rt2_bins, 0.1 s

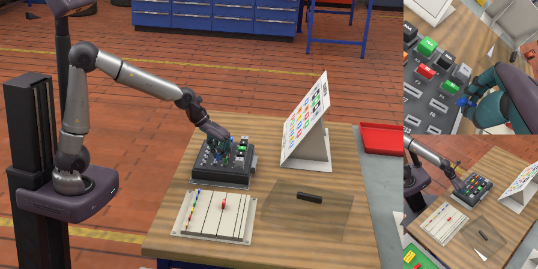R 490 251 98, 4 0 -100, 97 22 4, 3, tips 15 36 124, 24 53 126, 5 54 125, -10 42 56, -22 42 51. Base. Camera 1057 -1339 935, -34 85 -41, 92 38 3

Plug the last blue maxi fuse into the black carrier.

0 123 141 127 128 128 128 255 128 128 128 128 128 128 128 128 128 128 128 128 128 128 128 128 128 128
